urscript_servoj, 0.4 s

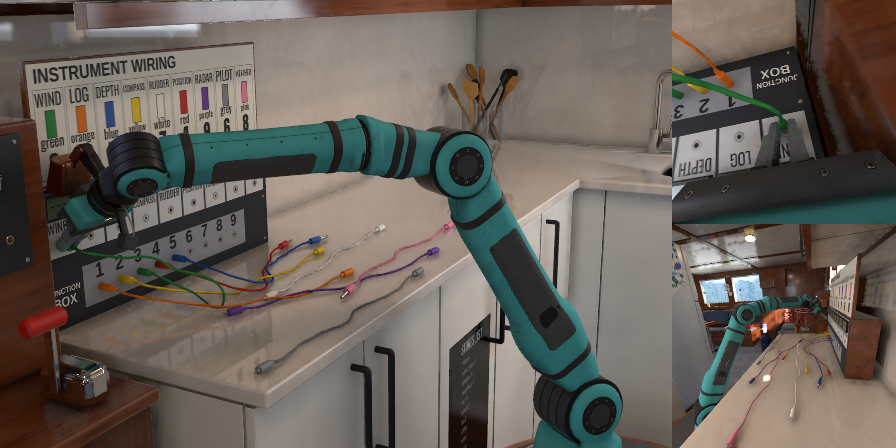R joints -48 23 65 -44 61 63, 825 605 159, 76 -5 -65, 6 100 0, 12. Camera -210 1647 541, 44 -86 -25, -89 -45 -2
servoj([-0.8381, 0.4077, 1.1426, -0.7732, 1.0725, 1.0984])
rq_move(227)

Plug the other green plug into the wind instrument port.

servoj([-0.8391, 0.4030, 1.1517, -0.7817, 1.0602, 1.1125])
rq_move(189)
